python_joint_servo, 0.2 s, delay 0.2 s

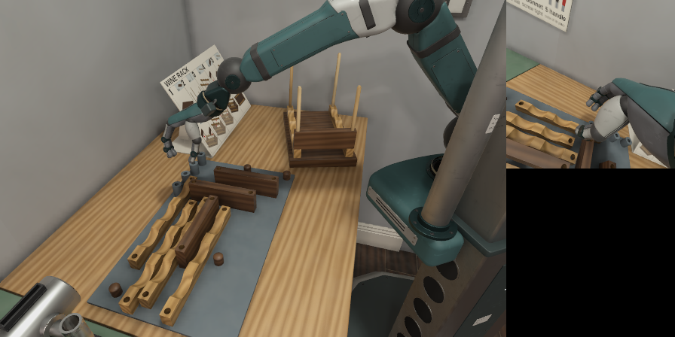R joints -69 30 88 20 26, 271 641 966, -20 23 -95, 66 75 4, 44, tips 15 18 124, 21 76 125, 4 77 125. Torso joints 527. Base. Camera -402 642 1403, 77 -21 -60, -28 -96 -3
arm.servo_j([-1.210, 0.523, 1.528, 0.347, 0.456])
arm.gripper.move(0.044)
arm.move_thumb(0.015, 0.018, 0.124)
arm.move_index(0.021, 0.076, 0.125)
arm.move_middle(0.004, 0.077, 0.125)
torso.move(0.527)
base.move(0.000, 0.000, 0.000)

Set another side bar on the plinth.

arm.servo_j([-1.309, 0.527, 1.743, 0.074, 0.507])
arm.move_thumb(0.015, 0.017, 0.124)
